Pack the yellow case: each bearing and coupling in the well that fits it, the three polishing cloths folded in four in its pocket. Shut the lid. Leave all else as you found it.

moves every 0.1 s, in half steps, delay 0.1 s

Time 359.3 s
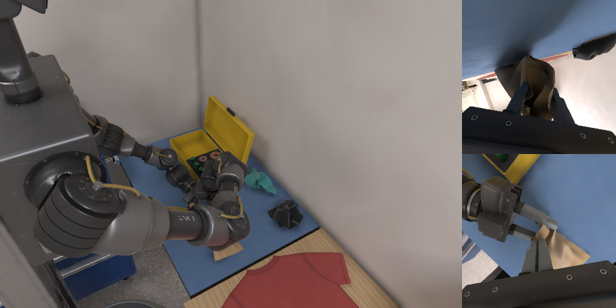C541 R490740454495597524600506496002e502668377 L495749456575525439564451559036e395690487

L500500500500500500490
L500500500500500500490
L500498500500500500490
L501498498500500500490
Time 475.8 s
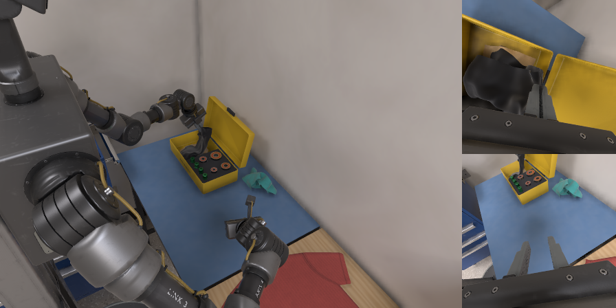C541 R513720421486567573598500519033e504677312 L472738570529591528572460556002e411682492

hold
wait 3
L497510497500502500500
L493522494500504500500
L490532491499506502500
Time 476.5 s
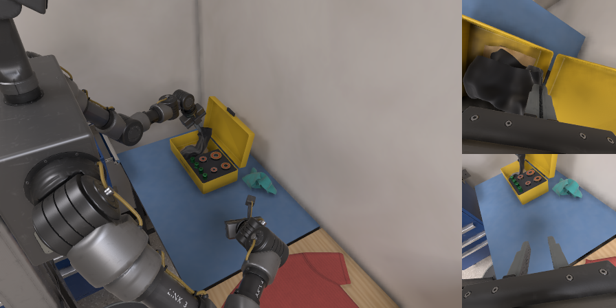C541 R513720421486567573598500519033e504677312 L472740569530591527573460555002e410682491

L490536491499506502500
L486538490499506502500
L482534489499506502500
L480532488499504502500
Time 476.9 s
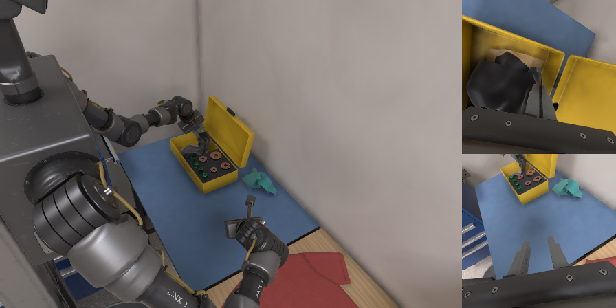C541 R513720421486567573598500519033e504677312 L469747567530592526576461552002e409683491

L479530486499504502500
L476530483498504501500
L474528482498504501500
L474524482
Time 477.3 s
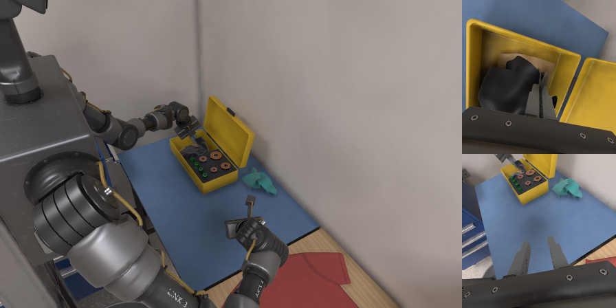C541 R513720421486567573598500519033e504677312 L464753564529593524578462550002e406686489

L474520480499502502500
L476516483498502501500
L479514486498502501500
L484510489
